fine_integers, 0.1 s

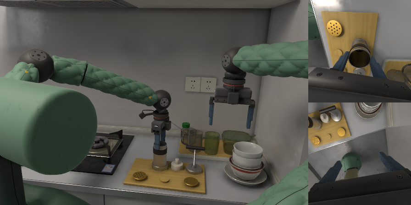R 615 -356 331, 0 0 -100, 0 -100 0, 110. L 806 -83 132, 0 0 -100, 99 -14 0, 60. Camera -200 -283 618, 94 22 -27, 23 -97 2
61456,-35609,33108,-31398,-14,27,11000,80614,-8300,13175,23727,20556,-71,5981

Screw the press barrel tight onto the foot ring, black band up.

61499,-35560,33100,-31392,-18,36,11000,80643,-8271,13061,24566,19569,-72,4974
